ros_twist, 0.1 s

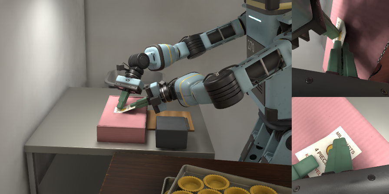R 622 98 80, 31 59 -75, 88 -47 0, 0. L 567 105 84, 91 -1 -41, -41 2 -91, 0. Base. Camera 494 1331 580, 2 -94 -35, -100 -3 3

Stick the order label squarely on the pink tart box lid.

right_twist: {linear: {x: -0.001, y: 0.003, z: -0.005}, angular: {x: 0.00, y: 0.00, z: 0.00}}
right_gripper: {position: 0.000}
left_twist: {linear: {x: 0.000, y: 0.000, z: 0.000}, angular: {x: 0.00, y: 0.00, z: 0.00}}
left_gripper: {position: 0.005}
cmd_vel: {linear: {x: 0.000, y: 0.000}, angular: {z: 0.00}}
